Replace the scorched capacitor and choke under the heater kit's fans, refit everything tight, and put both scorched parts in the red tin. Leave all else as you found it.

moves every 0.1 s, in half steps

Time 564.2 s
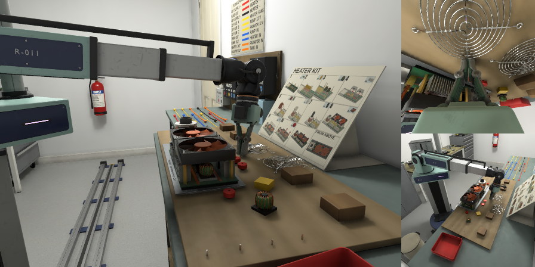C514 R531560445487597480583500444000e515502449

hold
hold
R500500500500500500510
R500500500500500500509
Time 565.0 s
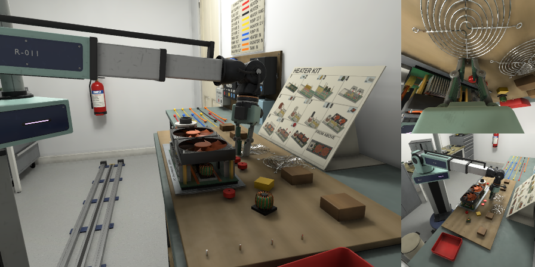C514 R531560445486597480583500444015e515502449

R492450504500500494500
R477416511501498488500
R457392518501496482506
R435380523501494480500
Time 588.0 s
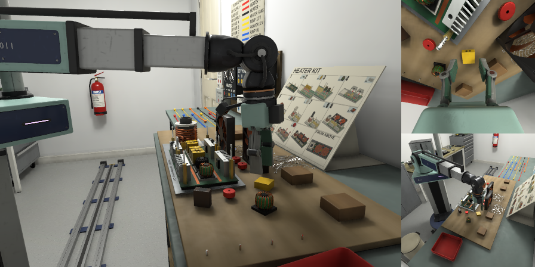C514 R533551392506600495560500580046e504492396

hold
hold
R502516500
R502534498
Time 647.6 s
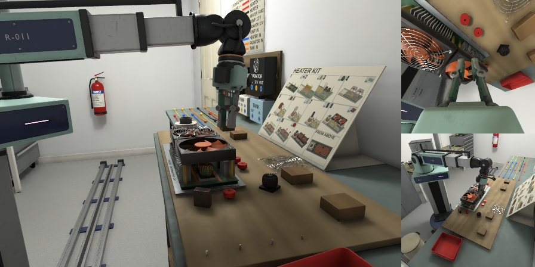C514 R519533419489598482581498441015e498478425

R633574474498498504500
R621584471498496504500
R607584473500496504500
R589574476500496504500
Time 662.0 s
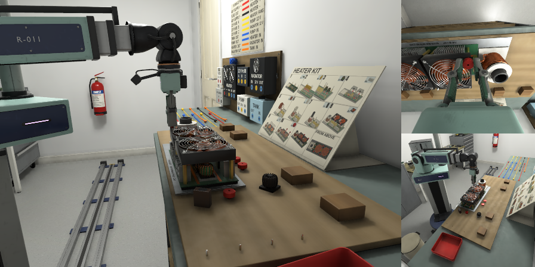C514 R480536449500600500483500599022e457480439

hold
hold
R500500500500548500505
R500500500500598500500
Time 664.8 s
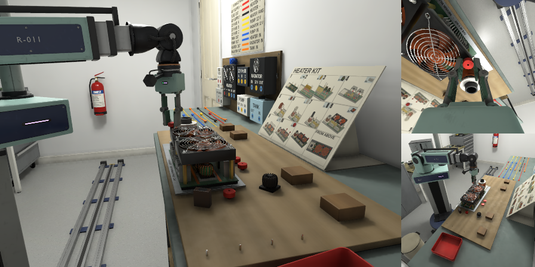C514 R480536448500600500415500552022e457480439

R500500500500614500500
hold
hold
hold
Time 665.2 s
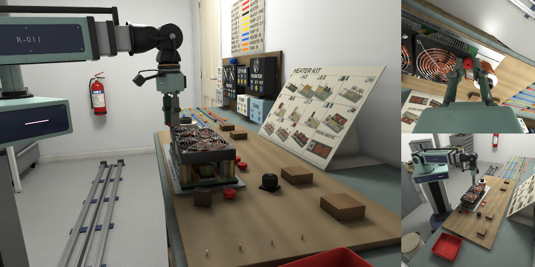C514 R480536448500600500440500580022e457480439

hold
R500500500500502500500
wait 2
R500500500500450500510
R500500500500400500508
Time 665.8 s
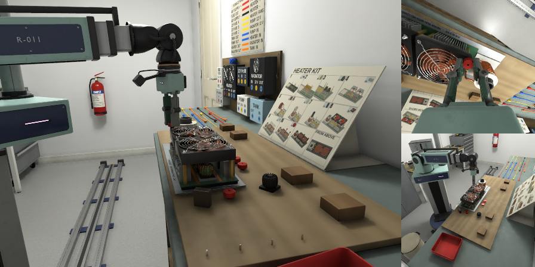C514 R480536448500600500437500578022e457480439

R500500500500360500500
R500500500500346500500
R500500500500340500500
R500500500500338500500
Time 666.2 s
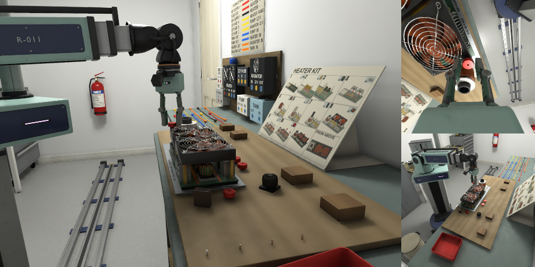C514 R480536448500600500401500510030e457480439

R500500500500338500500
R500500500500338500500
R500500500500338500500
R500500500500336500500
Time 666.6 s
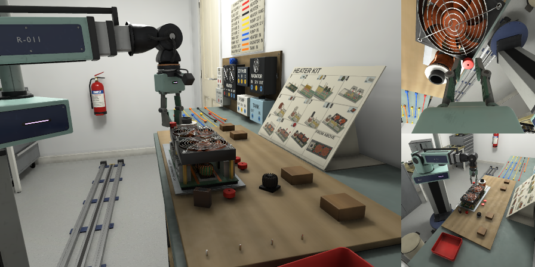C514 R480536448500600500430500429030e457480439

R500500500500336500500
R500500500500336500500
R500500500500338500500
R500500500500338500500
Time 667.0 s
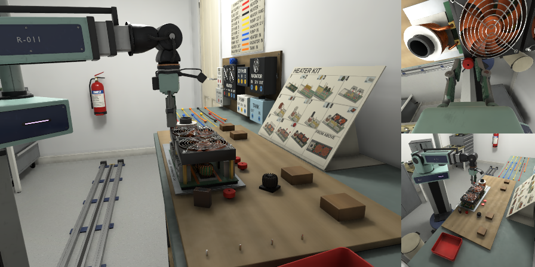C514 R480536448500600500501500400030e457480439

R500500500500338500500
R500500500500336500500
R500500500500336500500
R500500500500336500500
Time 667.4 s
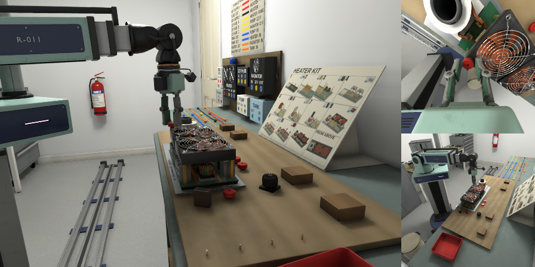C514 R480536448500600500579500438030e457480439

R500500500500338500500
R500500500500338500500
R500500500500338500500
R500500500500336500500
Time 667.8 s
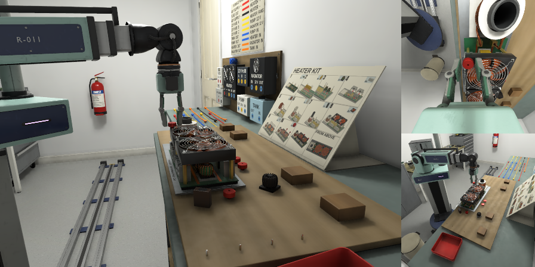C514 R480536448500600500594500534030e457480439

R500500500500336500500
R500500500500336500500
R500500500500338498500
R500500500500354498486
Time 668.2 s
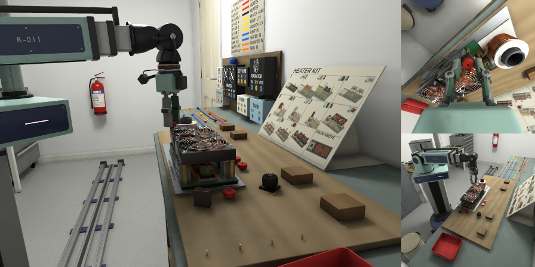C514 R480536448500600500532500595030e457480439

R500500500500436500500
R500500500500532500500
R500500500500608500500
R500500500500644500500
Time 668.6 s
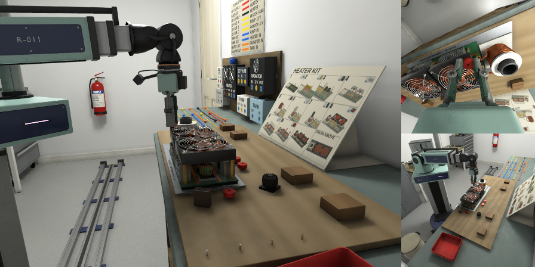C514 R480536448500600500525500597022e457480439

R500500500500656500500
R500500500500662500500
R500500500500662500500
R500500500500664500500
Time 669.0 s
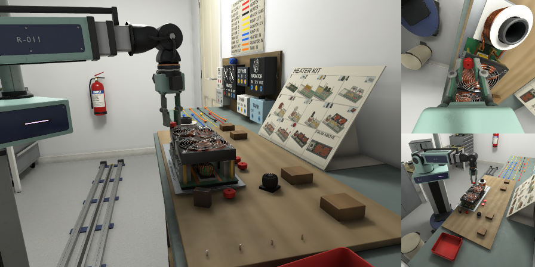C514 R480536448500600500590500544022e457480439

R500500500500664500500
R500500500500664500500
R500500500500662500500
R500500500500662500500
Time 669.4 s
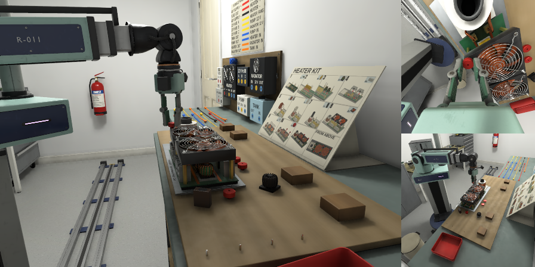C514 R480536448500600500594500467022e457480439

R500500500500662500500
R500500500500664500500
R500500500500664500500
R500500500500664500500
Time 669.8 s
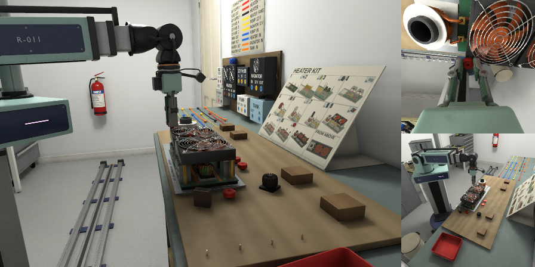C514 R480536448500600500523500403022e457480439

R500500500500662500500
R500500500500662500500
R500500500500664500500
R500500500500664500500
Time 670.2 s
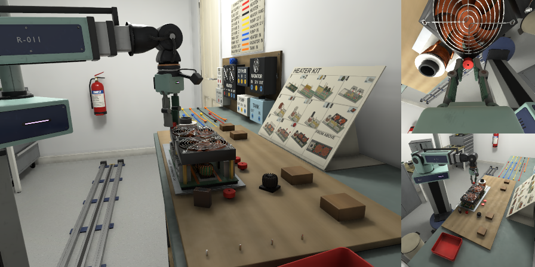C514 R480536448500600500438500421022e457480439

R500500500500664500500
R500500500500662500500
R500500500500662500500
R500500500500662500500
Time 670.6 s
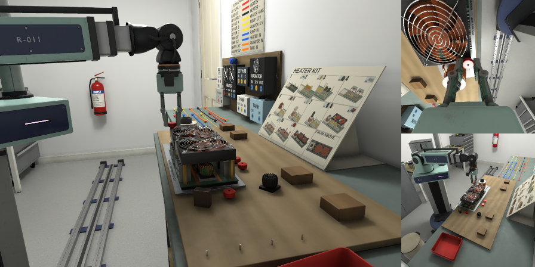C514 R480536448500600500400500499022e457480439

R500500500500664500500
R500500500500656500500
R500500500500614500500
R500500500500566500500
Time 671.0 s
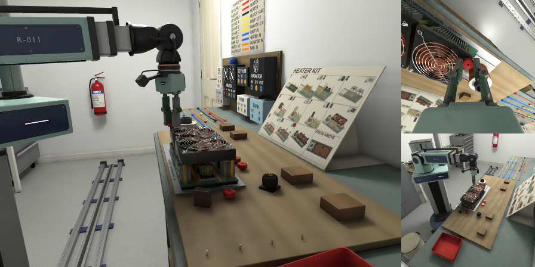C514 R480536448500600500432500573022e457480439

hold
hold
hold
hold
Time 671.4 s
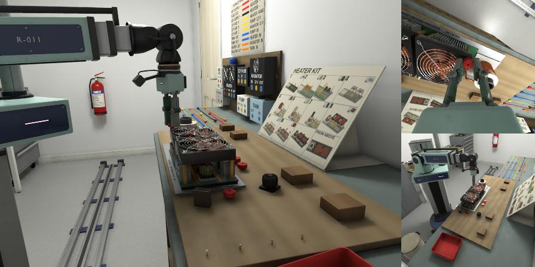C514 R480536448500600500442500581022e457480439

R500500500500450500510
R500500500500400500509
R500500500500360500500
R500500500500346500500
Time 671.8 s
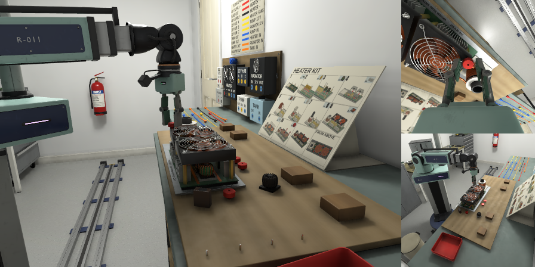C514 R480536448500600500414500551031e457480439

R500500500500340500500
R500500500500338500500
R500500500500336500500
R500500500500336500500
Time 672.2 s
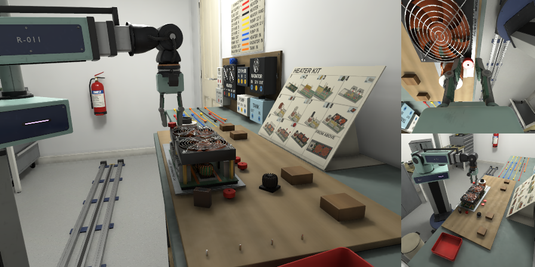C514 R480536448500600500406500466031e457480439

R500500500500338500500
R500500500500338500500
R500500500500338500500
R500500500500336500500
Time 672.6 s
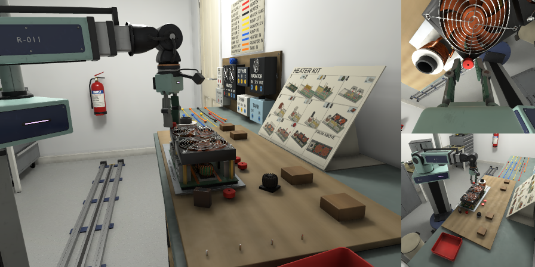C514 R480536448500600500468500405031e457480439

R500500500500336500500
R500500500500336500500
R500500500500338500500
R500500500500338500500
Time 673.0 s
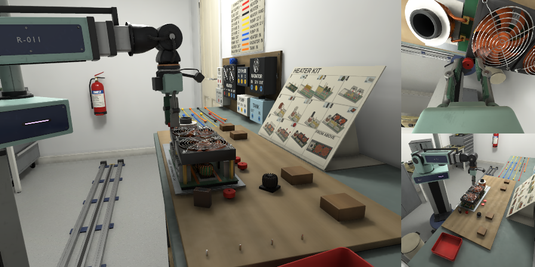C514 R480536448500600500554500416031e457480439

R500500500500338500500
R500500500500336500500
R500500500500336500500
R500500500500336500500
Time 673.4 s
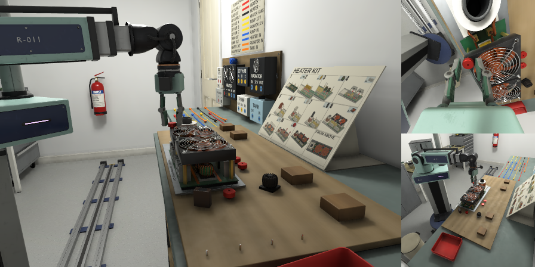C514 R480536448500600500599500490031e457480439

R500500500500338500500
R500500500500338500500
R500500500500338500500
R500500500500336500500
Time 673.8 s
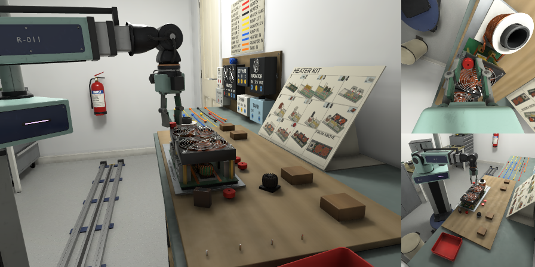C514 R480536448500600500578500563031e457480439

R500500500500336500500
R500500500500354500486
R500500500500436500500
R500500500500532500500
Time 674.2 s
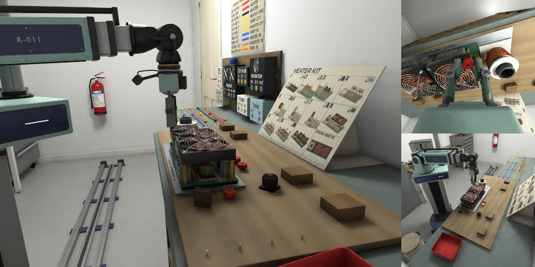C514 R480536448500600500504500600029e457480439

R500500500500608500500
R500500500500644500500
R500500500500658500494
R500500500500662500500
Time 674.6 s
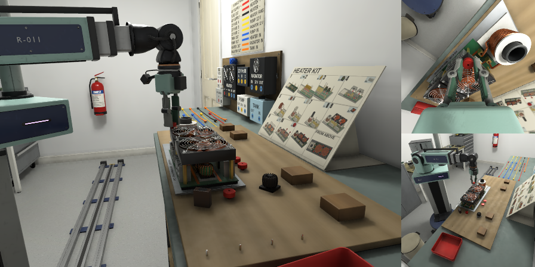C514 R480536448500600500553500585022e457480439

R500500500500662500500
R500500500500662500500
R500500500498664500500
R500500500498664500500
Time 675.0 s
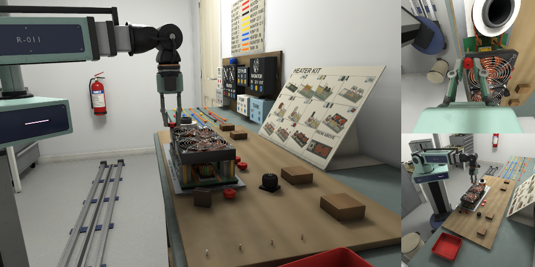C514 R480536448500600500600500501022e457480439

R500500500500664500500
R500500500500662500500
R500500500500662500500
R500500500500662500500
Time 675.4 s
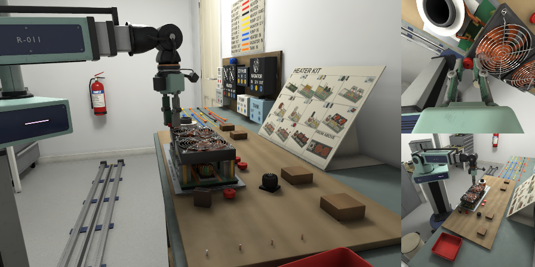C514 R480536448500600500563500422022e457480439

R500500500500664500500
R500500500500664500500
R500500500500664500500
R500500500500664500500
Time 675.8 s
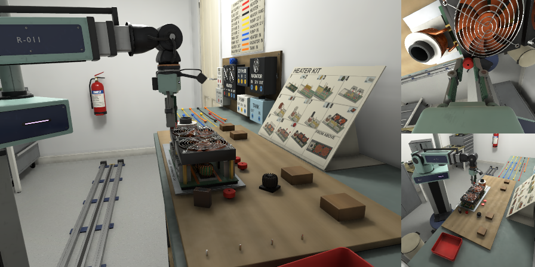C514 R480536448500600500478500402022e457480439

R500500500500664500500
R500500500500662500500
R500500500500662500500
R500500500500662500500
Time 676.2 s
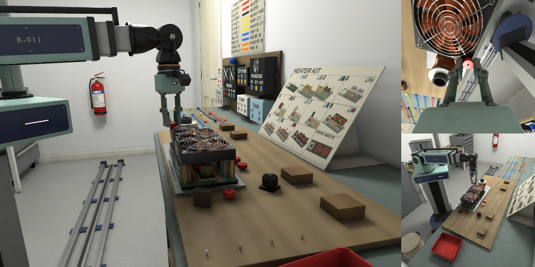C514 R480536448500600500410500456022e457480439

R500500500500664500500
R500500500500664500500
R500500500500664500500
R500500500500654500500
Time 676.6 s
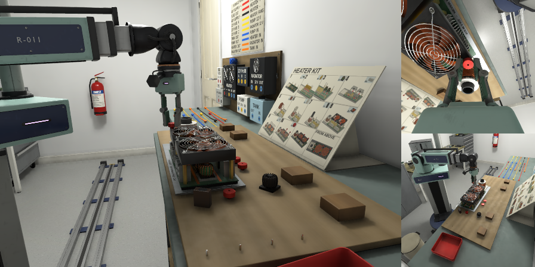C514 R480536448500600500405500533022e457480439

R500500500500614500500
hold
R500500500500528500500
hold
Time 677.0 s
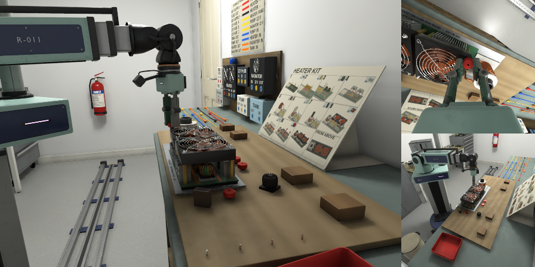C514 R480536448500600500440500580022e457480439

hold
hold
R500500500500450500510
R500500500500400500509
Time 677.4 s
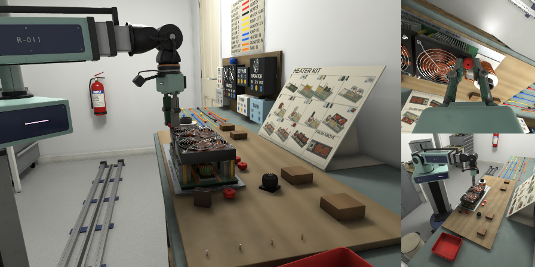C514 R480536448500600500437500578022e457480439

R500500500500360500500
R500500500500346500500
R500500500500340500500
R500500500500338500500
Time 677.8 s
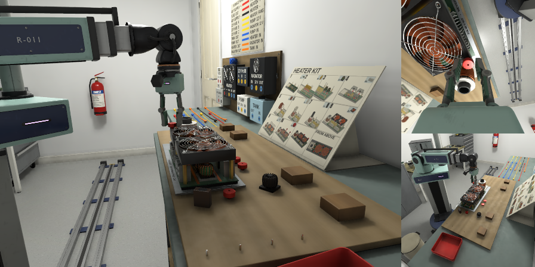C514 R480536448500600500401500510031e457480439

R500500500500338500500
R500500500500338500500
R500500500500336500500
R500500500500336500500
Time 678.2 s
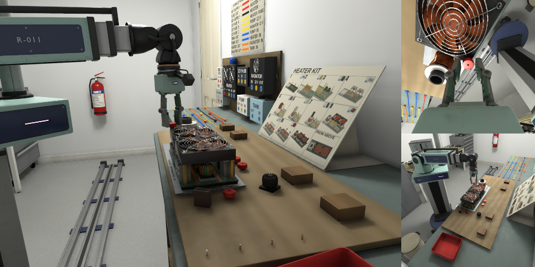C514 R480536448500600500422500437031e457480439

R500500500500336500500
R500500500500338500500
R500500500500338500500
R500500500500338500500
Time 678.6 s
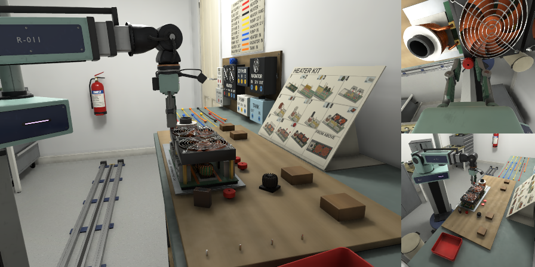C514 R480536448500600500501500400031e457480439

R500500500500336500500
R500500500500336500500
R500500500500336500500
R500500500500338500500
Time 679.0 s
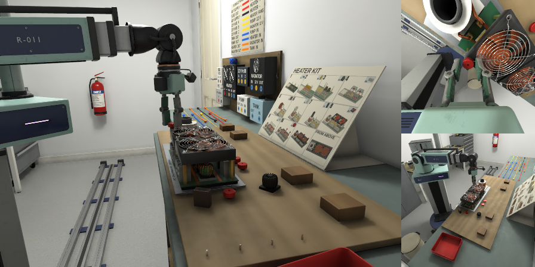C514 R480536448500600500579500439031e457480439

R500500500500338500500
R500500500500338500500
R500500500500336500500
R500500500500336500500
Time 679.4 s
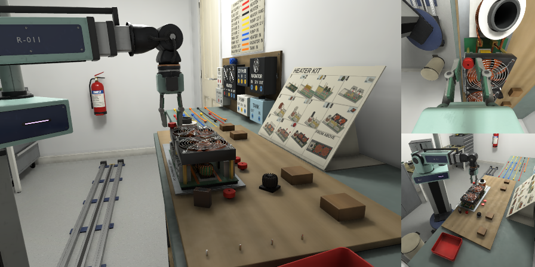C514 R480536448500600500594500534031e457480439

R500500500500336500500
R500500500500338498500
R500500500500338500500
R500500500500354500486
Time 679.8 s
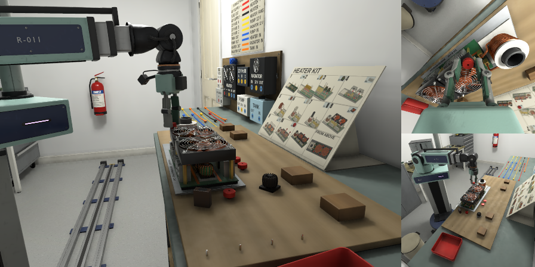C514 R480536448500600500532500595031e457480439

R500500500500436500500
R500500500500532500500
R500500500500608500500
R500500500500644500500
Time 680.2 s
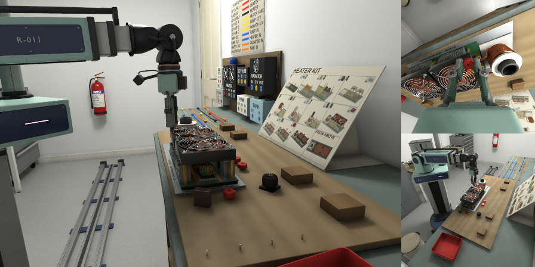C514 R480536448500600500524500597022e457480439

R500500500500658500494
R500500500500662500500
R500500500500662500500
R500500500500662500500
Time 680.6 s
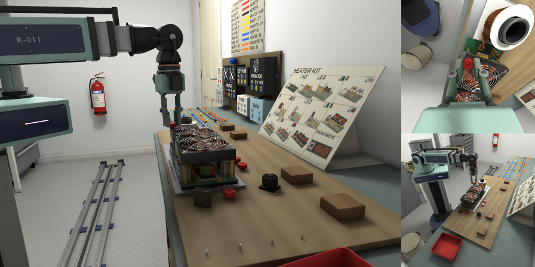C514 R480536448500600500585500553022e457480439

R500500500500662500500
R500500500500664500500
R500500500500664500500
R500500500500664500500
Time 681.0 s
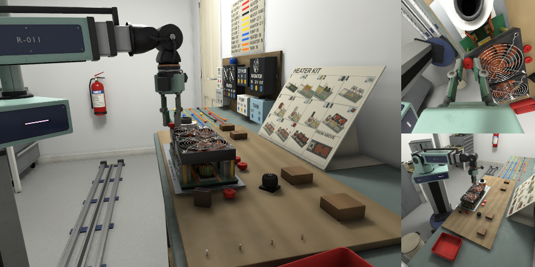C514 R480536448500600500590500457022e457480439

R500500500500662500500
R500500500500662500500
R500500500500662500500
R500500500500664500500
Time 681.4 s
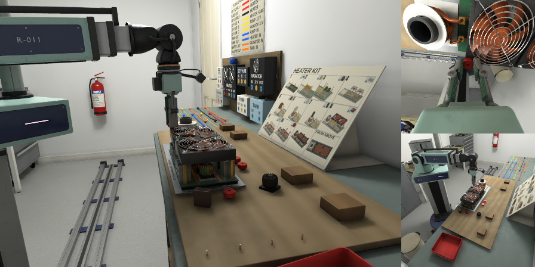C514 R480536448500600500534500406022e457480439

R500500500500664500500
R500500500500664500500
R500500500500664500500
R500500500500664500500
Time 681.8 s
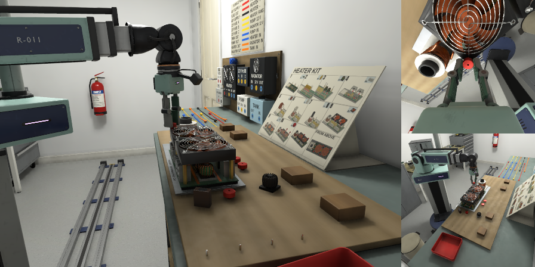C514 R480536448500600500438500422022e457480439

R500500500500662500500
R500500500500662500500
R500500500500662500500
R500500500500664500500
